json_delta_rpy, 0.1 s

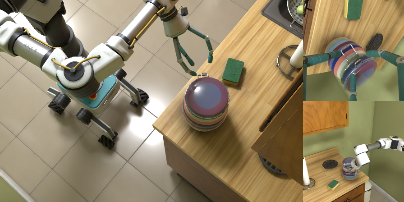R 619 115 195, 67 -16 -72, 70 -17 69, 68, tips 0 -41 200, 35 20 200, -35 19 200. Camera 867 -386 1375, -25 24 -94, 82 57 -7

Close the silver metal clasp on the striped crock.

{"arm": {"position": {"x": -7.1, "y": 2.7, "z": -13.0}, "rotation": {"roll": 0.3, "pitch": 1.0, "yaw": 0.2}}}
